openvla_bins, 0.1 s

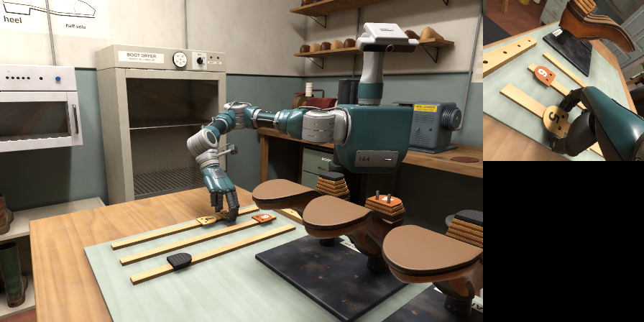R -50 153 913, -1 98 22, 57 18 -80, 58, tips 15 10 124, 24 83 125, 6 83 125, -10 40 66, -22 40 59. Base. Camera 1208, 1 -97 -23

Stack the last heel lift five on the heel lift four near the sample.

128 128 128 128 128 128 138 128 132 128 128 124 128 128 124 128 128 128 128 128 128 128 128 128 128
